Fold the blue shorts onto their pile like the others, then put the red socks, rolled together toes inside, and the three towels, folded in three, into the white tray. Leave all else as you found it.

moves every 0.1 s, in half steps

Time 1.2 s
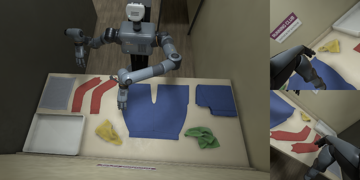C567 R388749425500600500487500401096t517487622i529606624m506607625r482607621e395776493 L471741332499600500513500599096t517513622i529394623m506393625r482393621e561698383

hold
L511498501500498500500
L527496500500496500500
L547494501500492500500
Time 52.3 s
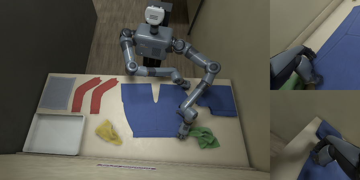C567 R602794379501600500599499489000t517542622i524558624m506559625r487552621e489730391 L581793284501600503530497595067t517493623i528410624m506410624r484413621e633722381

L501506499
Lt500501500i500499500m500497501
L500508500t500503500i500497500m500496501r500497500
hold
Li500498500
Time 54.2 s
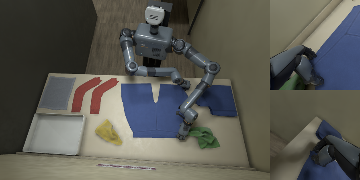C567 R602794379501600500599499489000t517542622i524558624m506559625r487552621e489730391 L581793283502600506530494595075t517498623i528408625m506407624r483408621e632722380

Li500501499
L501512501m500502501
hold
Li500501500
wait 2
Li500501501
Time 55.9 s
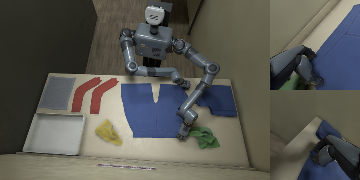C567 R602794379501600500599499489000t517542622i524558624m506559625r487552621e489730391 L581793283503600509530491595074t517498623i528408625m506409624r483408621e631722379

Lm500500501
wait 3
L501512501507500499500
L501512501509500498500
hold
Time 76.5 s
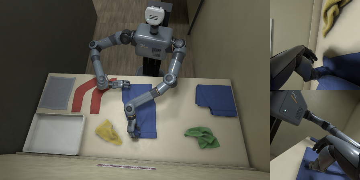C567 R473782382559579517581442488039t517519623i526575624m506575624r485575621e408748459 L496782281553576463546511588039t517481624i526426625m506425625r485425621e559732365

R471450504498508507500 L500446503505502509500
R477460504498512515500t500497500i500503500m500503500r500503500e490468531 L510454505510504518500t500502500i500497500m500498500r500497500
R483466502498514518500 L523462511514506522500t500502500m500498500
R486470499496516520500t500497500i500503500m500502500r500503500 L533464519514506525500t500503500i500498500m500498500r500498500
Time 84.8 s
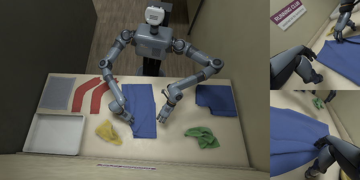C567 R476791313489599508581514443090t516494623i528600625m506600624r483600621e435741407 L543763309496600492553509584060t517492624i527415625m506415624r484416621e635715383

R481500530
R484500533
R488500535e467496529
R490498533
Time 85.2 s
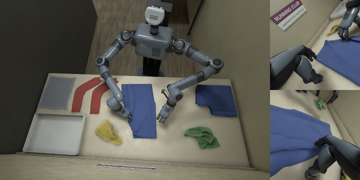C567 R472791320489599508581514443090t516494623i528600625m506600624r483600621e428742413 L543763309496600492553509584060t517492624i527415625m506415624r484416621e635715383

R491500535
R491502538
R492500536
R494500535
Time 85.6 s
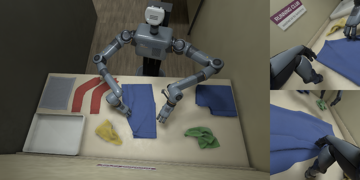C567 R470791328489599508581514443090t516494623i528600625m506600624r483600621e422742419 L543763309496600492553509584060t517492624i527415625m506415624r484416621e635715383

R496500528
R497500521
R499500511
hold
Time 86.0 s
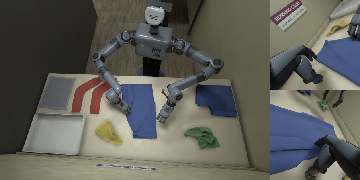C567 R470791333489599508581514443090t516494623i528600625m506600624r483600621e419742423 L543763309496600492553509584060t517492624i527415625m506415624r484416621e635715383

hold
hold
R498498510
R497498521
R495500534
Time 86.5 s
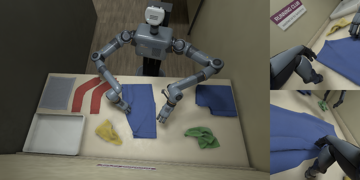C567 R470791335489599508581514443090t516494623i528600625m506600624r483600621e418742425 L543763309496600492553509584060t517492624i527415625m506415624r484416621e635715383

R494500541
R493498544
R493498544
R492500545501500501500
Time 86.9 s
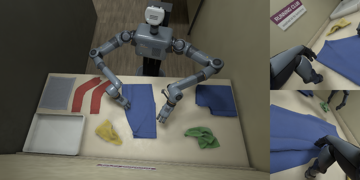C567 R468791344489599508581514443090t516494623i528600625m506600624r483600621e413741433 L543763309496600492553509584060t517492624i527415625m506415624r484416621e635715383

R492500545
R492500545
R492500545
R491500543
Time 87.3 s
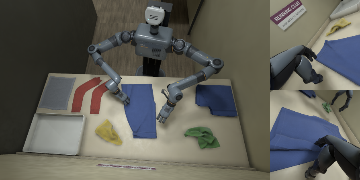C567 R467791354488599508581514443090t516494623i528600625m506600624r483600621e409739441 L543763309496600492553509584060t517492624i527415625m506415624r484416621e635715383

R491500543e484476539
R491500543e487476536
R491502543
R491500543
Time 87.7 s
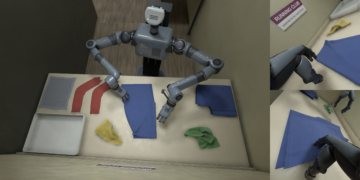C567 R465791364488599508581514443090t516494623i528600625m506600624r483600621e406734450 L543763309496600492553509584060t517492624i527415625m506415624r484416621e635715383

R489500545
R489500545
R491500543
R489500542
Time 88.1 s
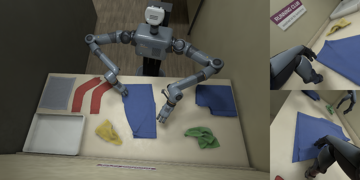C567 R463791373488599508581514443090t516494623i528600625m506600624r483600621e405728459 L543763309496600492553509584060t517492624i527415625m506415624r484416621e635715383

R489500542
R491500543
R488500543
R488502543
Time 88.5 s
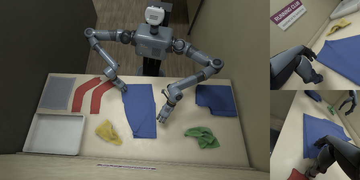C567 R460791383488599508581514443090t516494623i528600625m506600624r483600621e405720468 L543763309496600492553509584060t517492624i527415625m506415624r484416621e635715383

R491500541
R491500532
R493500525e507482520
R496500520501498499500e503506519
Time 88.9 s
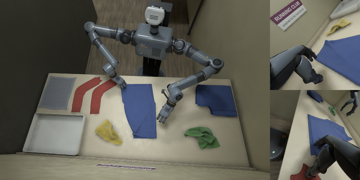C567 R458791390488599508581514443090t516494623i528600625m506600624r483600621e407712475 L543763309496600492553509584060t517492624i527415625m506415624r484416621e635715383

R498502518e500524521
R486498518500500500500e504504526
R473492524
R470484524
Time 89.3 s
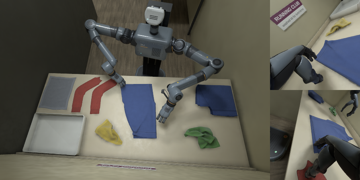C567 R455790395489599508581514443090t516494623i528600625m506600624r483600621e409707480 L543763309496600492553509584060t517492624i527415625m506415624r484416621e635715383

R475476514
R476468503t500501500i500498500m500499500r500499500
R478462493497502494500
R484462485495502491500t500503500i500499500r500498500
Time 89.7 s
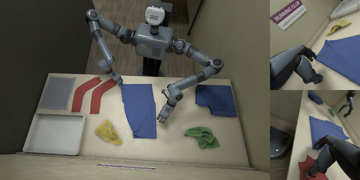C567 R450784396490599506581512443088t517495623i528598625m506599624r483599621e417689479 L544763309496600492553509584060t517492624i527415625m506415624r484416621e635715383

R488466478496500493500t500501500i500499500m500498500
R490470471497500494500t500501500i500499500r500498500
R490474466497500494500
R493476463497500494500t500501500i500499500m500498500r500498500
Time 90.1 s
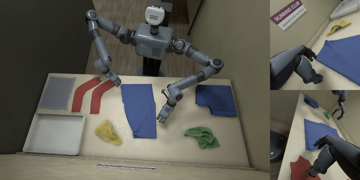C567 R448777390495600503582506442085t517496623i528597625m506597624r483597621e415693480 L544763309496600492553509584060t517492624i527415625m506415624r484416621e635715383

R493478463496500496500i500499500r500499500
R492480461497500497500t500502500i500498500r500499500
R494480460497500497500i500499500e465602485
R495482461497500497500i500499500m500499500r500499500
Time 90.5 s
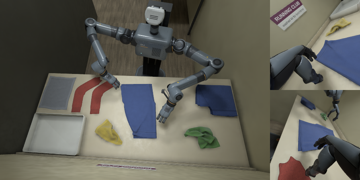C567 R447772381498600501582502442081t517498623i528595625m506596624r483596621e408711478 L543763309496600492553509584060t517492624i527415625m506415624r484416621e635715383

R494486470497500497500
R498492483
R502496493
hold
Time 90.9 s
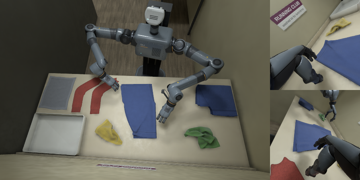C567 R446770377500600500582500442080t517499623i528595625m506595624r483595621e406719475 L543763309496600492553509584060t517492624i527415625m506415624r484416621e635715383

R500500500
hold
R504500496500502500500 L499500501r500499500
R514500485500508500500 L495500507500496500500
R523502469500514500500 L489502515501494499500t500501500i500498500m500498500r500498500
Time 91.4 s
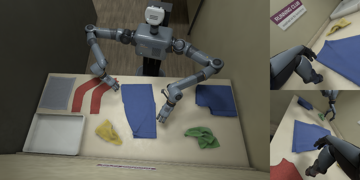C567 R447770375500600501580501440080t517498623i528595625m506595624r483595621e405720473 L543763309496600492552509585060t517492624i527415625m506415624r484415621e635715383

R532502455499522499500 L485504522503492500500
R540502448497528500500t500501500m500499500r500499500 L483506523503488500500t500502500i500498500m500498500r500498500
R540504448499528501500 L482508525503488500500
R541504450499528501500i500499500 L480512526501488499500t500503500i500498500m500498500r500498500
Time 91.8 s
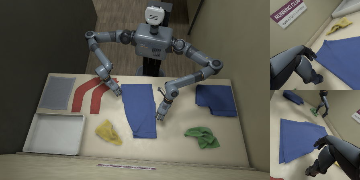C567 R455771365500600500568501426079t517499623i528595625m506595624r483595621e405729464 L539764315497600494545507589064t517493624i527413625m506413624r484413621e634716382

R539506451499528499500 L480516526503488497500
R536510454499528499500 L480518526504488499500t500503500i500498500m500498500r500498500
R533512456497530500500 L480518526503488500500m500498500
R530512459497530500500m500499500r500499500 L482520525503490500500t500502500i500498500m500498500r500497500
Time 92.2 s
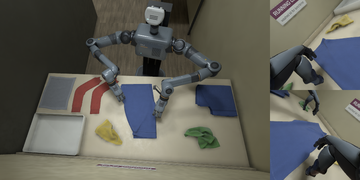C567 R462773355500600500553500415078t517499623i528594625m506594624r483595621e406736453 L536767320498600495538505592068t517496624i527411625m506411624r484411621e631719379

R529514460497528500500 L482522525503490500500m500498500
R529516463499528501500t500501500i500499500 L482524525503488500500t500502500i500498500m500498500r500498500
R529516463500528500500 L482528525503488497500i500498500
R527516465499528499500 L479530524503490497500t500502500i500498500m500498500r500498500
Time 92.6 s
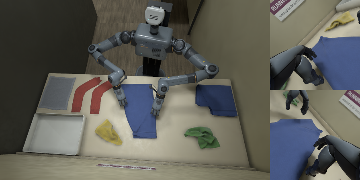C567 R469776345500600500530500405077t517500623i528593625m506594624r483594621e410743442 L531773326499600497529503596073t517498624i528409625m506409624r483409621e628722376

R526520469497528500500 L477530526503490500500
R524528470499524501500 L479538527503490500500i500499500
R521542473500518500500 L480550526501492499500e479524486
R518548478500512500500 L482554522500494500500e481522488
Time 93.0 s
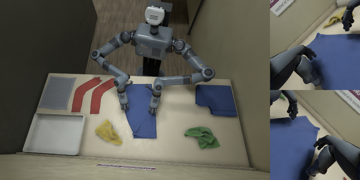C567 R474783339500600499513499401077t517500623i528593625m506594624r483594621e415750434 L527782332500600499522501598075t517499624i528408625m506407624r483407621e623727373

R512540486500508500500 L485544516500496500500e483522491
R506526492 L492528510
R503512497499502499500 L497512506
hold
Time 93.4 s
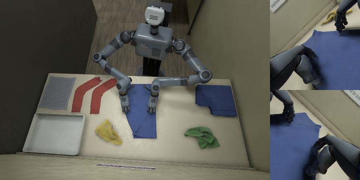C567 R476789336500600499509499400077t517500623i528593625m506594624r483594621e418753432 L525789334500600499520501598075t517499624i528408625m506407624r483407621e621731372

L500500500
hold
R500504500 L500504500
R500512500 L500512500
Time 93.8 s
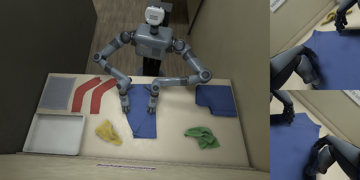C567 R476790336500600499508499400077t517500623i528593625m506594624r483594621e418754433 L525790334500600499520501598075t517499624i528408625m506407624r483407621e621731372

R500518500 L500518500
R500518500 L500518500
R500516500 L500516500
R500514500 L500514500
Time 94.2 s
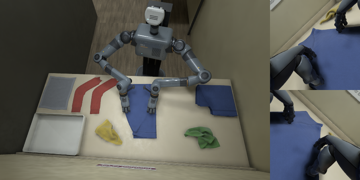C567 R476794336500600499509499400077t517500623i528593625m506594624r483594621e418755433 L525793334500600499520501598075t517499624i528407625m506407624r483407621e620733372

R500510500 L500510500
R500508500 L501510501
R500510500
Rm500499501 L500510500
R500510500
Lm500499501
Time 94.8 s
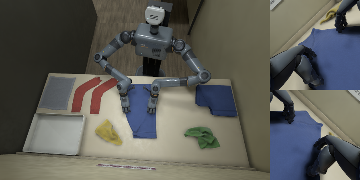C567 R476794336500600498508498400077t517500623i528593625m506593625r483594621e418756433 L525794334500600498520502598076t516499624i528407625m506407624r483407621e620734372

hold
hold
Rt500501501 Lt501500500
R499512501
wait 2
R499512499t500501500i500498500m500499500r500496500
Rt500505501i500496501m500498500r501494500
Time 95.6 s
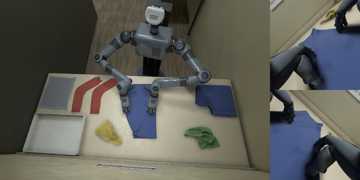C567 R476794336500600498508498400076t517501624i528592625m506593625r483591621e418756433 L525793334500600498520502598076t517499623i528407625m506407625r483407621e620734372

Rt500510501i500494501m500497500
Rt501519500i499490500m500495500 Lt500497500i500502500m500501500r500504500
Rt502530498i499485500m500492500 Lt500490501i500506501m500503500r501506500
Rt502531496i499485499m500491499r500498500 Lt501483501i499510501m500505500
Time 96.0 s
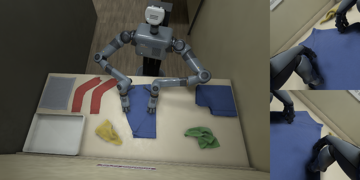C567 R476794337500600499509499400049t517518624i527580625m506587625r484588621e419756433 L525793334500600498520502598071t516496624i527410625m506408624r484411621e620734372

R497512500t502522496i499487498m500489499r501493500 Lt501482500i499510500m500506500r500504500
Rt501509497i500493498 L501512499t502478498i499512499m500507499r500503500
R499508499t500492501i500502500m500499500r500498500 Lt502481497i499511499m500507499r500505500
R499508499501500501500t499478503i501512501m500507501r500505500 L503510500t501488498i499509499m500508500r501509500
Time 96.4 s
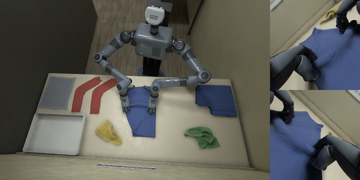C567 R476794336500600498509498400028t518531621i526573624m506579624r484582621e418756434 L524793334500600499520501598044t517478623i527420625m506415624r484415621e620734372

Rt499474502i501515501m500509501r499506500 L503510500500498500500t500496499i499507499m500508500r501511500
Rt499476501i501514500m500508501 Lt500501501m500507501r501510500
Rt499480500i501510500r500502500 Lt500503501i500503500
R499510501t499486499m500503500 L501510501r500505499
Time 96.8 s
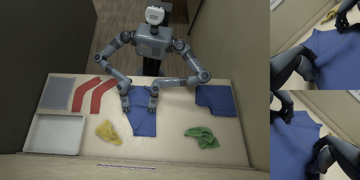C567 R476794336500600498509498400070t517503624i528590625m506589624r484588621e419756433 L525793334499600498519502598035t518475623i526425624m506423624r485427621e620734372

Rt500491499 L501512501t499503501i500502501m500503500
Rt500503500i500497500m500498500r500498500 Lt499503501i500501501m500502500
Rt500506501i500496500 Lt499508501i500497500m500498500r500495501
R500510500t500507501i500496500m500497501 Lt499514501i501491500m500493500r499488501
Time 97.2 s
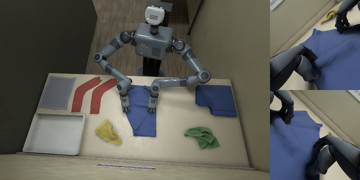C567 R476794336500600498509498400071t516501623i527589625m506588624r484586621e418756433 L525793334499600498519502598038t517478623i526424625m506422624r485426621e620734372

R500512500t500507500i500496500m500498500 L501510501t500516500i501489500m500492500r499487500
Lt500515500i501490500m500492500r499490499
Rt501504500r500497500 Lt500512500i501493500m500494500
Rt501515500i499491500m500495500r501494500 Lt500509500r500498500
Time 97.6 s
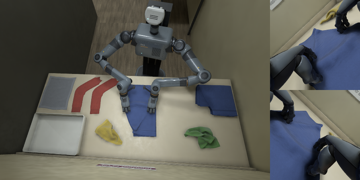C567 R476794336500600498509498400066t516504623i527587625m506586624r484585621e419756433 L525793334499600498519502598062t516492623i527414625m506413624r484414621e620734372

Rt502525499i499486500m500492500 Li500496500
Rt502532496i499482498m500490499r500495500 L501510499t501499500i500499500r500503500
R497512500t502524496i499486498m500490499r501493500 Lt501487500i500505500m500503500r500504500
Rt501510498i499490498m500491499r501490500 L501512499t502474498i499513500m500507500
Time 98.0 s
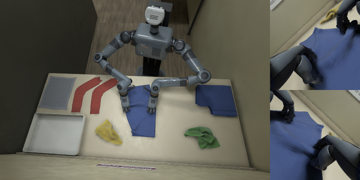C567 R476794336500600498509498400023t518533620i526571623m506574623r485576621e419756433 L525793334499600498519502598060t517491624i527415625m506414624r484417621e620734372

Rt500498501i500495500m500493500r501489500 Lt503462493i499519498m500510499r500502500
Rt499495502m500497501r501494500 L501510499t503465491i498520497m500512499r500505500
Rt499490502i500504501m500503501r500502500 Lt502480494i499516497m500511499r501509500
Rt499484502i501510501m500509501r499510500 L503510500t500497500i499509499m500509500r501511500
